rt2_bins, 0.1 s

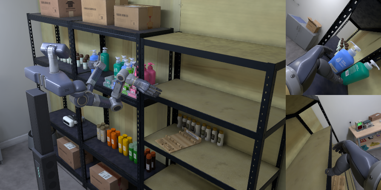R 463 -550 487, 83 -28 -48, -32 -95 0, 77, tips 15 0 124, 21 93 125, 4 92 126, -13 93 122, -27 93 108. L 626 406 446, 76 61 -22, 63 -78 0, 96, tips 15 12 123, 21 -105 124, 4 -106 125, -13 -107 122, -28 -102 103. Base. Camera -784 -1785 1139, 63 69 -37, 74 -67 0

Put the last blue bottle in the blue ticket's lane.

0 128 128 128 128 128 128 50 128 128 128 128 128 128 128 128 128 128 128 128 128 128 128 127 134 126 128 128 136 0 128 128 128 128 128 128 128 128 128 128 128 128 128 128 128 128 128 128
